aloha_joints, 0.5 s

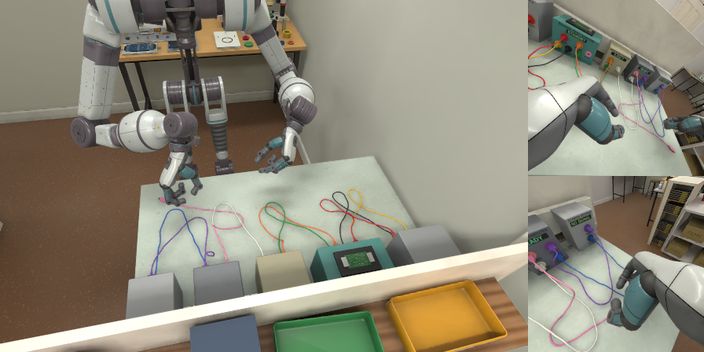R joints 30 26 -47 128 -4 -107 122, 528 -57 86, 33 38 -87, 45 -87 -21, 13, tips 24 34 133, 26 81 135, 8 55 93. L joints -8 27 12 131 63 -60 44, 459 206 134, 6 -85 -52, -96 -19 20, 10, tips 22 -36 153, 23 -79 154, 9 -54 92. Torso joints 536. Base. Camera 1180 28 943, -63 17 -76, 21 98 4
[-0.142, 0.480, 0.202, 2.279, 1.094, -1.039, 0.765, 0.08, 0.022, -0.036, 0.153, 0.023, -0.079, 0.154, 0.009, -0.054, 0.092, 0.516, 0.457, -0.824, 2.239, -0.074, -1.871, 2.129, 0.11, 0.024, 0.034, 0.133, 0.026, 0.081, 0.135, 0.008, 0.055, 0.093, 0.536, 0.000, 0.000, 0.000]

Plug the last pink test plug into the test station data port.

[-0.139, 0.408, 0.163, 2.285, 1.033, -0.993, 0.797, 0.11, 0.022, -0.034, 0.153, 0.023, -0.082, 0.154, 0.009, -0.054, 0.093, 0.515, 0.663, -0.863, 2.329, 0.042, -1.814, 1.906, 0.10, 0.024, 0.034, 0.133, 0.026, 0.081, 0.135, 0.009, 0.055, 0.093, 0.536, 0.000, 0.000, 0.000]
